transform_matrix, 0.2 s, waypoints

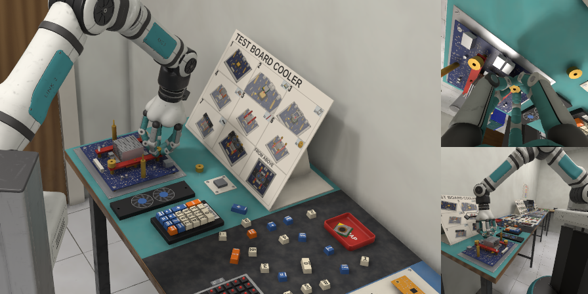R 577 -242 49, -5 20 -98, -97 -23 0, 15, tips 0 -14 146, 11 -8 144, 15 6 146, -6 16 146, -15 -4 146. Base. Camera -953 -409 1085, 83 1 -56, 3 -100 4
matrix: 0.227 -0.973 -0.048 0.577 -0.953 -0.232 0.195 -0.242 -0.201 0.001 -0.980 0.049; gripper: 0.015; thumb: 0.000 -0.014 0.146; index: 0.011 -0.008 0.144; middle: 0.015 0.006 0.146; ring: -0.006 0.016 0.146; little: -0.015 -0.004 0.146
base: 0.000 0.000 0.000

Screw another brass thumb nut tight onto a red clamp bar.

matrix: -0.207 -0.977 -0.051 0.576 -0.960 0.193 0.202 -0.243 -0.188 0.090 -0.978 0.049; gripper: 0.000; thumb: 0.000 -0.001 0.138; index: 0.000 0.007 0.136; middle: -0.007 0.003 0.137; ring: -0.006 -0.004 0.137; little: 0.006 -0.006 0.134
